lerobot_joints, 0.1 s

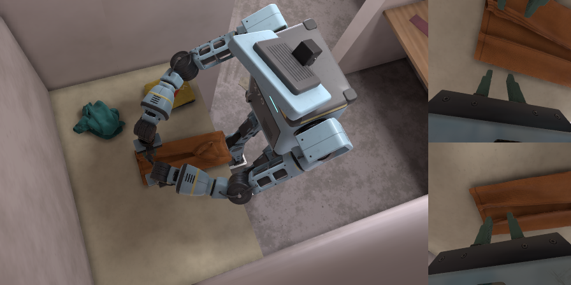R joints 73 11 -78 56 72 -75 -46, 545 -64 74, 1 15 -99, -100 1 -1, 32. L joints 63 5 -54 54 50 -86 -53, 543 60 69, 0 -14 -99, -100 0 0, 32. Torso joints 511. Base. Camera 645 490 1670, -23 -30 -93, -92 37 11
{"right_j1.pos": 73.5, "right_j2.pos": 11.3, "right_j3.pos": -78.0, "right_j4.pos": 56.4, "right_j5.pos": 71.6, "right_j6.pos": -74.9, "right_j7.pos": -46.4, "right_grip.pos": 29, "left_j1.pos": 63.3, "left_j2.pos": 5.0, "left_j3.pos": -54.2, "left_j4.pos": 54.1, "left_j5.pos": 49.7, "left_j6.pos": -85.9, "left_j7.pos": -53.3, "left_grip.pos": 29, "t1.pos": 510.7, "forward.pos": 0.0, "left.pos": 0.0, "turn_left.pos": 0.0}

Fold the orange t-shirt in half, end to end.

{"right_j1.pos": 73.4, "right_j2.pos": 12.1, "right_j3.pos": -78.1, "right_j4.pos": 58.2, "right_j5.pos": 71.4, "right_j6.pos": -75.1, "right_j7.pos": -45.4, "right_grip.pos": 29, "left_j1.pos": 62.8, "left_j2.pos": 5.6, "left_j3.pos": -54.3, "left_j4.pos": 56.1, "left_j5.pos": 49.6, "left_j6.pos": -86.5, "left_j7.pos": -52.4, "left_grip.pos": 29, "t1.pos": 510.7, "forward.pos": 31.5, "left.pos": -1.7, "turn_left.pos": -3.1}
